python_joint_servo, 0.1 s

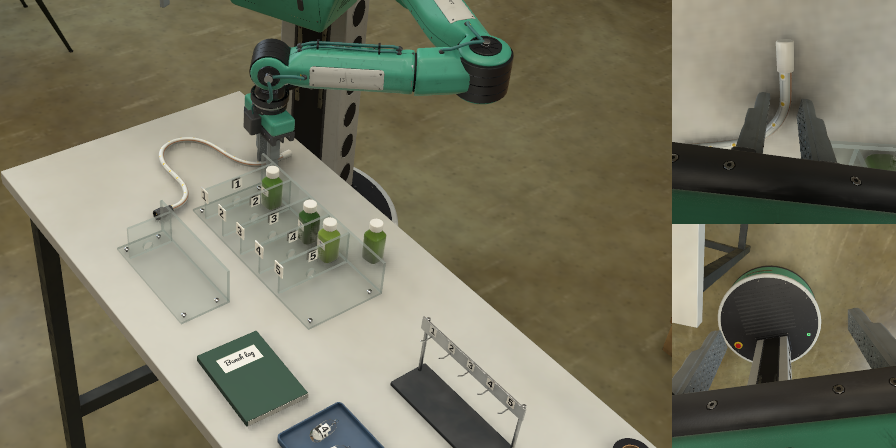R joints 99 43 -73 129 110 -103 89, 396 -152 197, 0 0 -100, 0 -100 0, 110. L joints 85 51 -90 115 86 -88 34, 517 219 14, 0 -1 -100, 51 86 -1, 26. Torso joints 550. Base. Camera 1880 1002 1183, -70 -32 -64, -47 88 7
right.servo_j([1.733, 0.755, -1.275, 2.256, 1.926, -1.804, 1.561])
right.gripper.move(0.110)
left.servo_j([1.486, 0.885, -1.566, 2.016, 1.494, -1.529, 0.594])
left.gripper.move(0.026)
torso.move(0.550)
base.move(0.000, 0.000, 0.000)

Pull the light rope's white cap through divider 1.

left.servo_j([1.486, 0.886, -1.566, 2.015, 1.496, -1.530, 0.584])
left.gripper.move(0.002)
